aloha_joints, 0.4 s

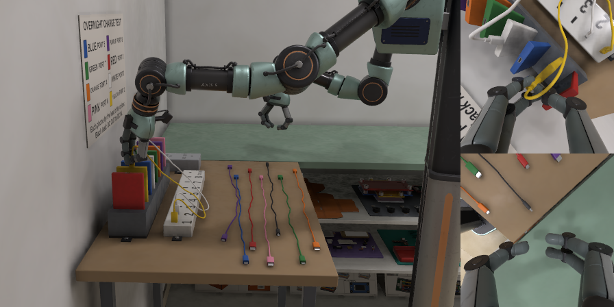R joints 3 3 106 6 -103 26, 447 -240 981, 10 5 -99, 91 -41 7, 23, tips 0 -20 129, 12 19 131, -12 19 131. L joints 42 28 47 40 -76 -56, 664 445 1039, 37 -22 -90, -73 53 -43, 0, tips 0 3 141, 12 -12 148, -12 4 143. Torso joints 909. Base. Camera 95 1535 1398, 27 -92 -27, -96 -28 1
[0.725, 0.485, 0.827, 0.702, -1.324, -0.983, 0.00, 0.000, 0.003, 0.141, 0.012, -0.012, 0.148, -0.012, 0.004, 0.143, 0.048, 0.050, 1.855, 0.100, -1.803, 0.449, 0.18, 0.000, -0.020, 0.129, 0.012, 0.019, 0.131, -0.012, 0.019, 0.131, 0.909, 0.000, 0.000, 0.000]

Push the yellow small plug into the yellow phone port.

[0.733, 0.476, 0.773, 0.695, -1.294, -1.006, 0.00, 0.000, -0.019, 0.128, 0.012, 0.019, 0.132, -0.012, 0.019, 0.133, 0.056, 0.045, 1.846, 0.094, -1.804, 0.447, 0.18, 0.000, -0.020, 0.129, 0.012, 0.020, 0.130, -0.012, 0.020, 0.130, 0.908, 0.000, 0.000, 0.000]
